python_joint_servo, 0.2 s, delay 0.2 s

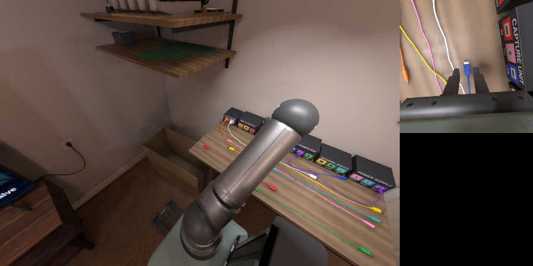R joints 108 43 14 86 0 50 -86, -9 -591 58, 17 -4 -99, -20 -98 0, 26. Torso joints 530. Base. Camera -17 85 684, 44 -56 -70, -79 -61 0
arm.servo_j([1.887, 0.757, 0.253, 1.506, 0.000, 0.881, -1.505])
arm.gripper.move(0.026)
torso.move(0.530)
base.move(0.000, 0.000, 0.000)

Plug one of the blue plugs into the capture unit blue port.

arm.servo_j([1.891, 0.776, 0.251, 1.507, -0.004, 0.863, -1.521])
